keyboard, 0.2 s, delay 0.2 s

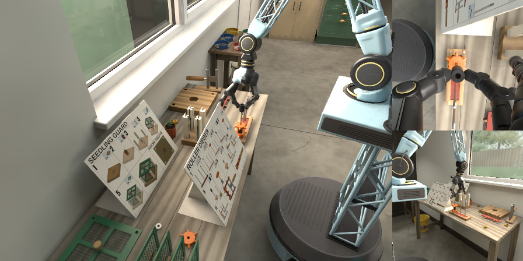R 200 666 1048, -8 97 -22, -94 0 34, 18, tips 0 -22 175, 30 95 176, 0 19 177, -30 107 171. Camera 877, -2 61 79, 100 3 0

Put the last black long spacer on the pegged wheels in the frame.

> f1 x15
